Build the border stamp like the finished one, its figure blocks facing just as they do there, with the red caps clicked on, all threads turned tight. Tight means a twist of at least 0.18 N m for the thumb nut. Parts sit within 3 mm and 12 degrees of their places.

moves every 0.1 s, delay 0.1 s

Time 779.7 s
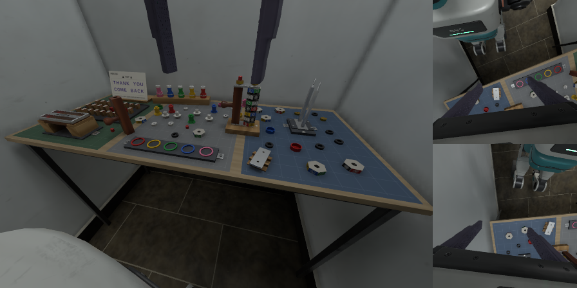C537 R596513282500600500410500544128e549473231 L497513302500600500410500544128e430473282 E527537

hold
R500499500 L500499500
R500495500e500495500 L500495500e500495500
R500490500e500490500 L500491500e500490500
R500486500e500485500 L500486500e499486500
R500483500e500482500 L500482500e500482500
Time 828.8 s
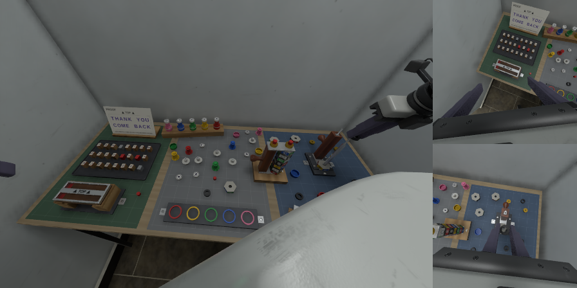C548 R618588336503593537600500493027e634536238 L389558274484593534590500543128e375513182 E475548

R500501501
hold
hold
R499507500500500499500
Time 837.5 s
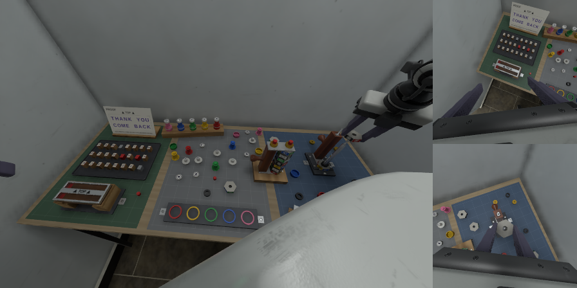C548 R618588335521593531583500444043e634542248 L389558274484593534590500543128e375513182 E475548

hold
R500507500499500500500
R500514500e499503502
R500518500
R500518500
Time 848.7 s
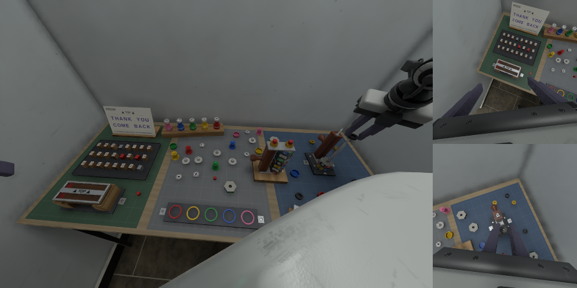C548 R618588336521593531583500444027e634538248 L389558274484593534590500543128e375513182 E475548

R498503501501500501500
R499507501
R500512500
R500516500
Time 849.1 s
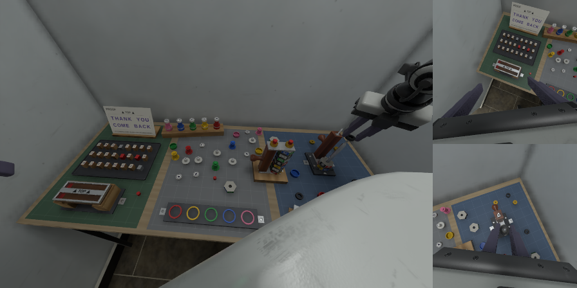C548 R618590337520593532583501444027e634538247 L389558274484593534590500543128e375513182 E475548

R500518500
R500517500
R500517500e499503500
R500530500e500502500
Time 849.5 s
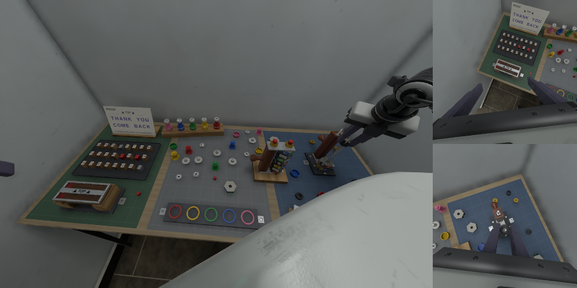C548 R618598337521593532583501444027e634537247 L389558274484593534590500543128e375513182 E475548

R499545500500500500500e500500503 Le500501500
R500551500e500501507 Le500501501
R499548500e499500511
R499534500e500500509
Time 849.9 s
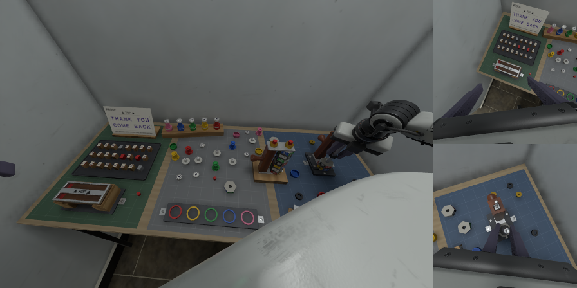C548 R618618337521593531583500444027e634538248 L389558274484593534590500543128e375513182 E475548

R499518500
R499507499
hold
hold
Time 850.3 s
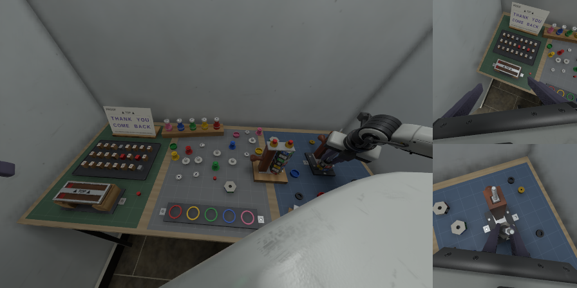C548 R618625337521592532583501444027e634538251 L389558274484593534590500543128e375513183 E475548

R500501500499500500529
hold
hold
hold
hold
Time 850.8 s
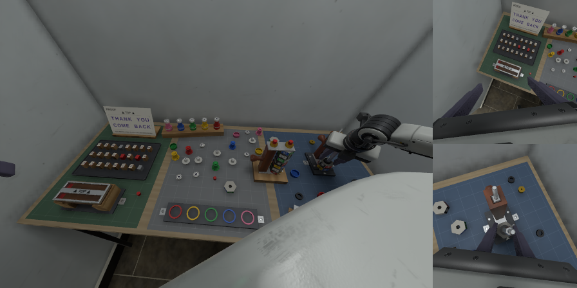C548 R618625337521593531583500444052e634538252 L389558274484593534590500543128e375513182 E475548

hold
R500497500
R500483500
R498467500
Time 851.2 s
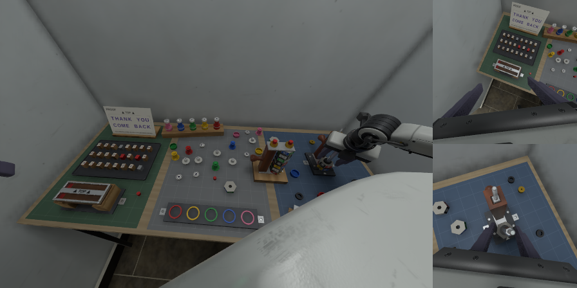C548 R618625337521593531583500444056e634538252 L389558274484593534590500543128e375513182 E475548

R491453498e501500490
R482446496e501502494
R470449493500499500500e500502504
R458456491e500501516
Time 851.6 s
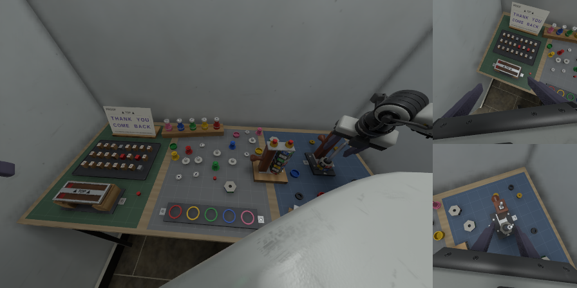C548 R614606336521592532583500444056e634538248 L389558274484593534590500543128e375513183 E475548

R450465489e498500529
R445472488499499500500e497499538
R441479488e493498548
R439486487
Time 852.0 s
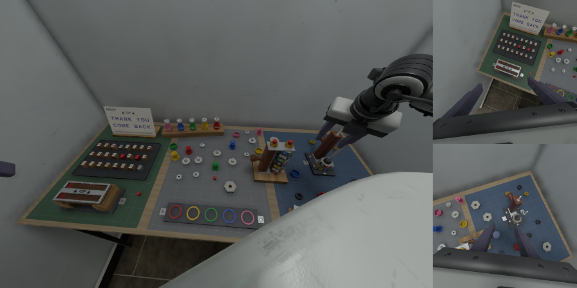C548 R593589331521592532584500445056e634538259 L389558274484593534590500543128e375513182 E475548

R438492486500499500500
R437498486
R437504487499499500500
R438509487
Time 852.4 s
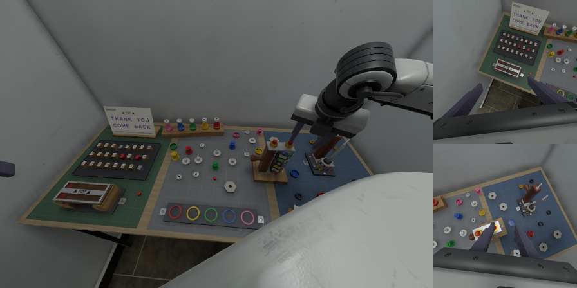C548 R566585325521592533584500446056e624535286 L389558274484593534590500543128e375513183 E475548

R440515485499499501500e444496558
R441521485e441490549
R445529487500499501500e439490540
R449535489500498501500e440501531
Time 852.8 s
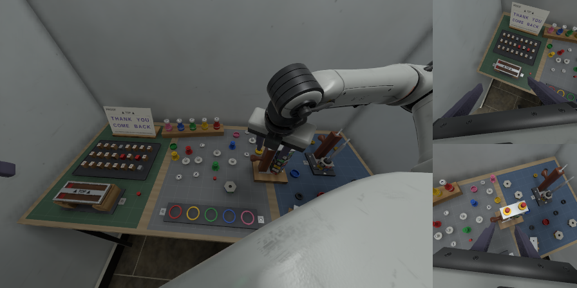C548 R539591318520593532585500447056e599531313 L389558274484593534590500543128e375513183 E475548

R455543490e444515522
R462551491e452525515 Le500503500
R472555493e465529508
R480556496
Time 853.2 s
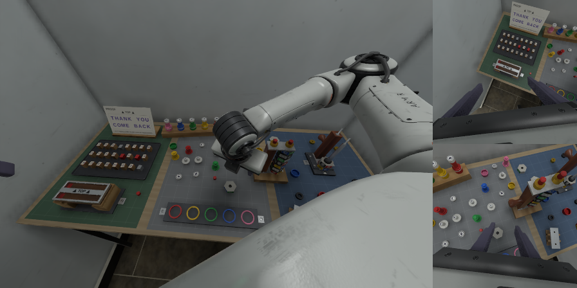C548 R520609314520592532586499448056e573536324 L389558274484593534590500543128e375513182 E475548

R489549498
R495537499500499501500
R499520500
hold
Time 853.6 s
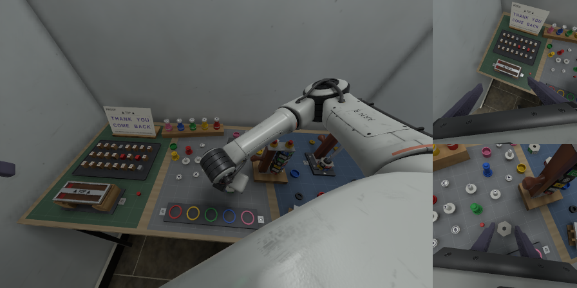C548 R514631312520592533586500449056e565549324 L389558274484593534590500543128e375513182 E475548

R500500500
hold
R500501500
R501507499499500500500
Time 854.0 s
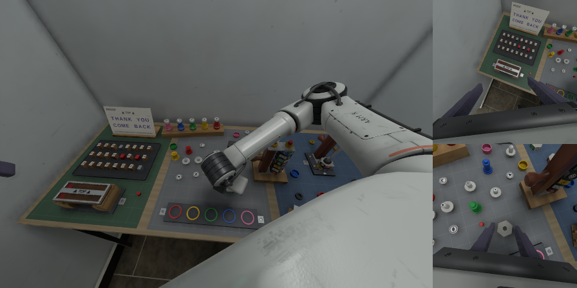C548 R514632312519593533586500449056e565549324 L389558274484593534590500543128e375513182 E475548

R501514499
R500515500500499500500
R500511500
R500506499
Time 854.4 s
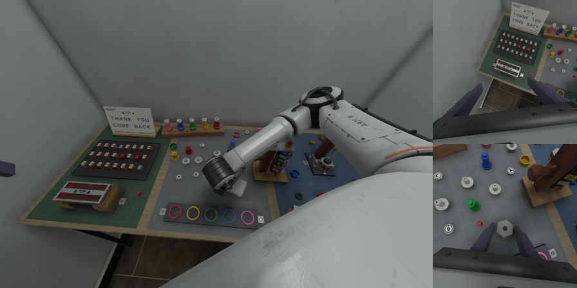C548 R514638312519593532586500450056e565552323 L389558274484593534590500543128e375513182 E475548

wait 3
R500500500500500500460
R500500500500500500460
R500500500500500500460
hold
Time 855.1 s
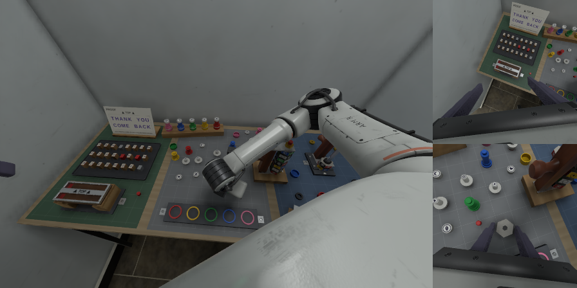C548 R514639312519593532587500450056e564553323 L389558274484593534590500543128e375513182 E475548

R500500500500500500490
R500500500500500500490
R500492501500500500490
R500479501
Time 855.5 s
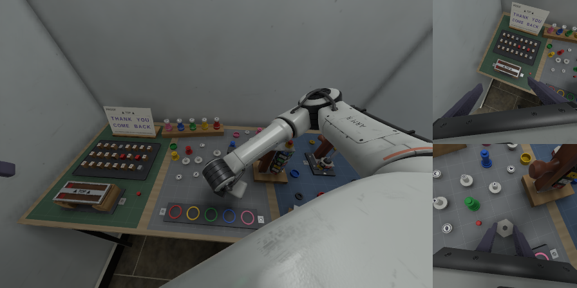C548 R514638312519593532587500450043e564553323 L389558274484593534590500543128e375513182 E475548

R502463502e506478503
R505449504500501500500e510468503
R509441507
R514440511500501499500
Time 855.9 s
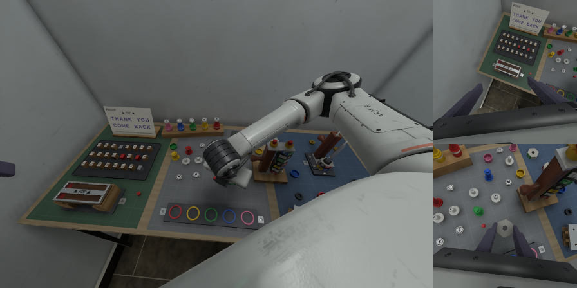C548 R515620313518593532586501450043e568544324 L389559274484593534590500543128e375513182 E475548

R520442515
R525445520500501499500e536468488
R531450524500502499500e542467482
R537455526e548475476
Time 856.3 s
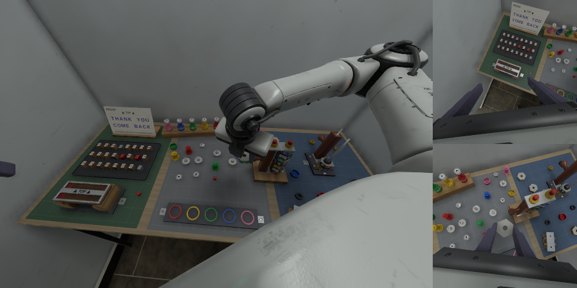C548 R525594321519593532586500449043e582529321 L389558274484593534590500543128e375513182 E475548

R543462527
R548469528500501499500
R552476526500502499500
R556481523
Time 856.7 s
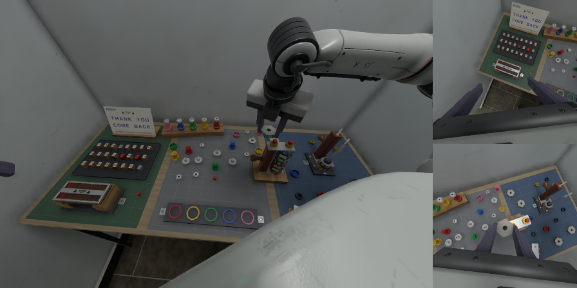C548 R544578333519593531585500447043e603524309 L389558274484593534590500543128e375513182 E475548

R560488519501501499500
R562494515501501499500
R562499509
R563503504500501499500
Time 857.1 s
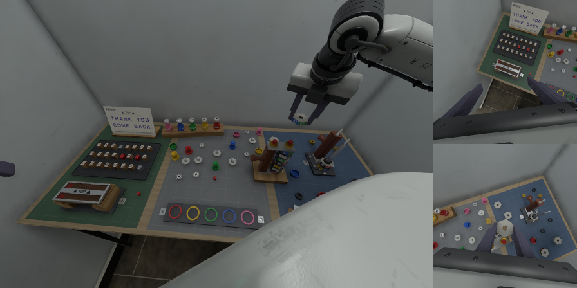C548 R571574340520593531584500446043e621531291 L389558274484593534590500543128e375513182 E475548

R563508499500502499500
R563512495
R560516492e513521449
R557520489e508521451
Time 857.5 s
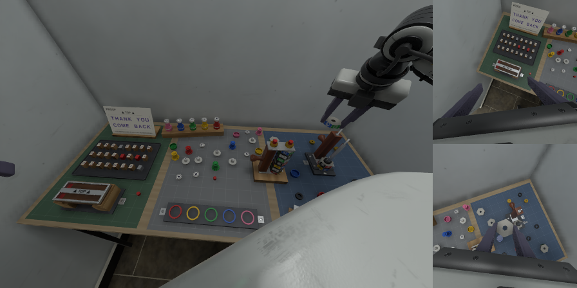C548 R599578339520593530583500444043e631540269 L389558274484593534590500543128e375513182 E475548

R546522490e504516459
R531522492
R516516496
R506507498
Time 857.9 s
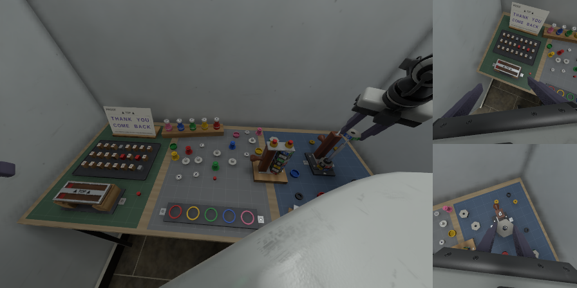C548 R617588336521593530583500444043e633548251 L389558274484593534590500543128e375513182 E475548

hold
hold
hold
R499506501
R499513500
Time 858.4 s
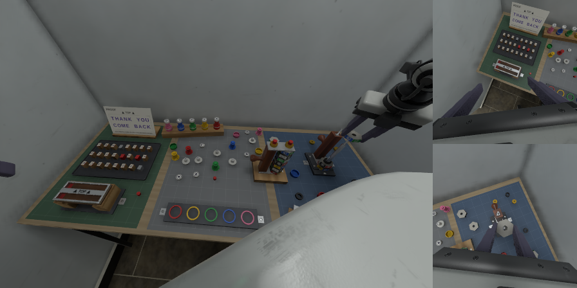C548 R618589335521593531583500444043e634548249 L389558274484593534590500543128e375513182 E475548

R499517500
R500519500501500501500
R500517500
R500517499e499504496
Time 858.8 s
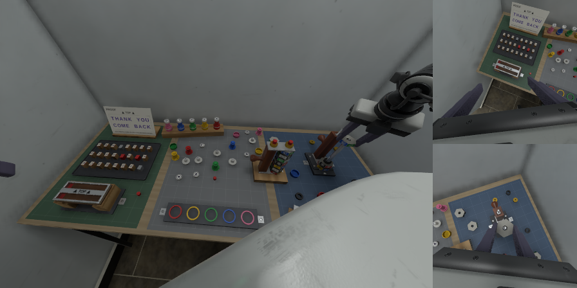C548 R617596336521593531583500444043e634548247 L389558274484593534590500543128e375513182 E475548

R500528500e499504497
R500540500e499503497
R500546500e499501500
R500544500500500500500e500500501
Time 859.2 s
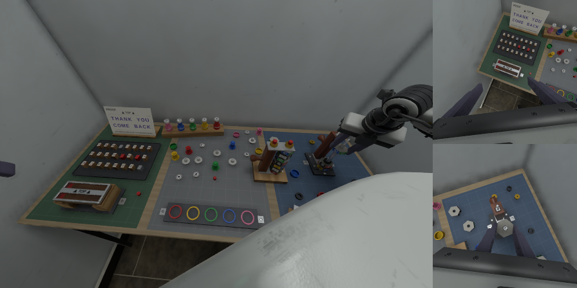C548 R617608336520593531583500444043e633549246 L389558274484593534590500543128e375513182 E475548

R500531499
R499517499
R500507499
R500502500
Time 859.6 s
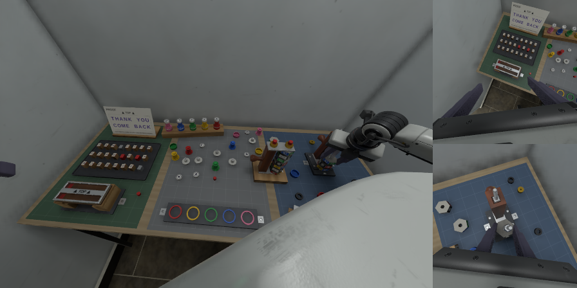C548 R617623335521593531583500444043e633549246 L389559274484593534590500543128e375513182 E475548

hold
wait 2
R500500500500500500512
hold
hold
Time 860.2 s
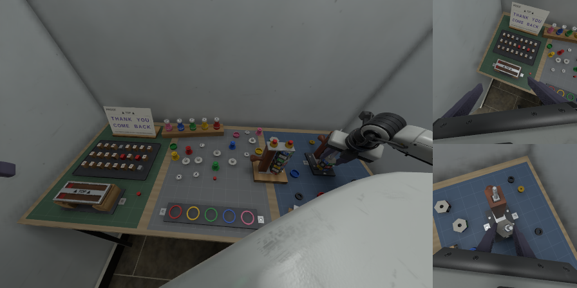C548 R617623335520593531583500444043e633549247 L389559274484593534590500543128e375513182 E475548

hold
hold
hold
R497494495
R491483487
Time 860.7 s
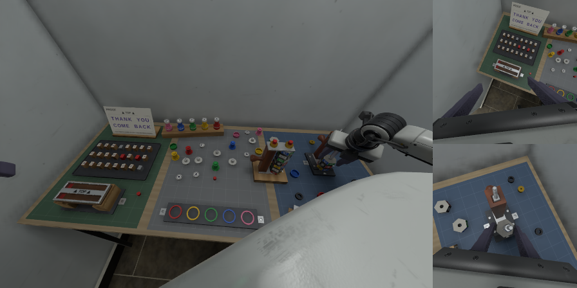C548 R617623335520593531583500444055e633549247 L389559274484593534590500543128e375513182 E475548

R486470481e499502484
R484458478499500501500e498503486
R491450486498500501500e499501497
R501446501497500501500e501499514
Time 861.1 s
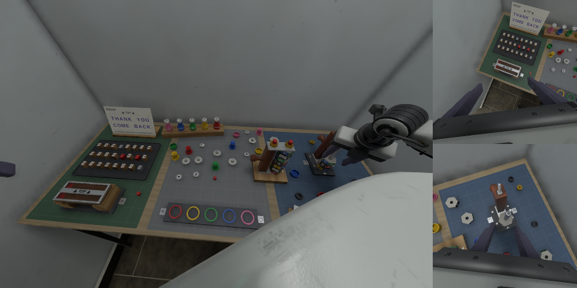C548 R612611328520593531583501444055e633549240 L389558274484593534590500543128e375513183 E475548

R511448517497500501500
R519454530497500502500
R525464539497500502500
R530475544498500501500
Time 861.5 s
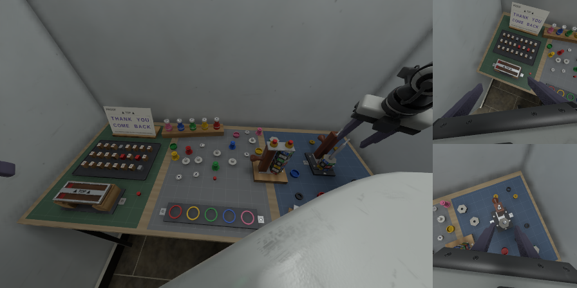C548 R616588334518595527583500444055e634547250 L389558274484593534590500543128e375513183 E475548

R532487547498500501500
R533499549498500501500
R533512548498500501500
R531525544498500500500
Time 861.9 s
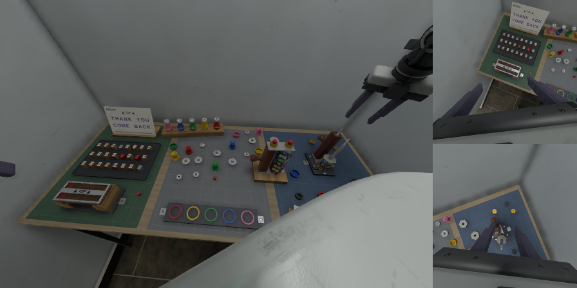C548 R629582354515596523583501444055e632540268 L389558274484593534590500543128e375513182 E475548

R527537538499500500500
R523546532499500500500
R519552525499500500500
R515556519499500500500
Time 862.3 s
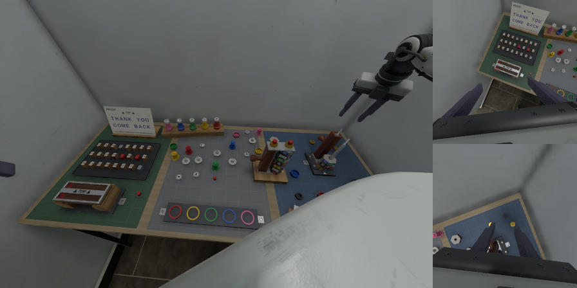C548 R641597371512598519583500444055e626536284 L389558274484593534590500543128e375513182 E475548

R511558514
R508559509500500500500
R506553505e483510522
R504543502e486511515
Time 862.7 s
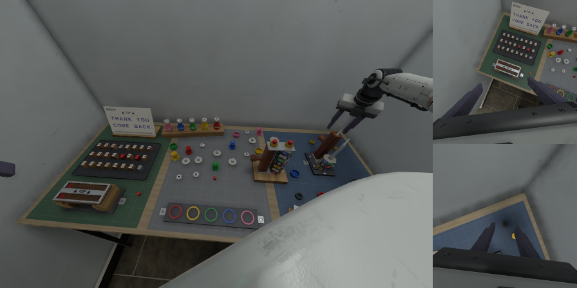C548 R645622378511598517583500444055e618539296 L389558274484593534590500543128e375513182 E475548

R502527501
R501513499
hold
hold
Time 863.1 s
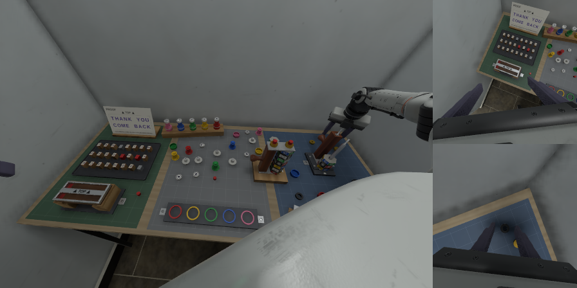C548 R646635378511598517583500444055e613543301 L389558274484593534590500543128e375513182 E475548

hold
R502505501
R503509501
R501510501500500499500
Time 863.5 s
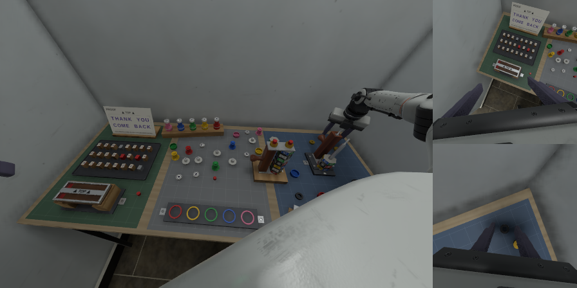C548 R647636378511598517583500444055e613544301 L389558274484593534590500543128e375513183 E475548

R500509501
R500505500
hold
hold
